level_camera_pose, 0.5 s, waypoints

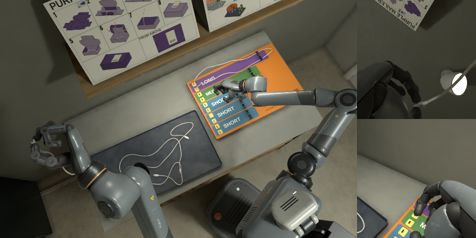R 141 1336 512, -38 86 -33, -65 1 76, 13, tips 17 26 107, 26 67 108, 6 44 75, -13 40 67. L -346 574 130, -96 -28 7, -7 0 -100, 0, tips 17 -34 107, 25 -55 109, 6 -45 63, -14 -43 56. Base. Camera 1508, -5 96 29, 100 5 0
R535834378462586467435501576013t500500500i500500500m500500500r500500500 L414643282404472507493500400000t500500500i500500500m500500500r500500500 B500500500

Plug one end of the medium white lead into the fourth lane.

Rr500500499 Lt501489495i499511492
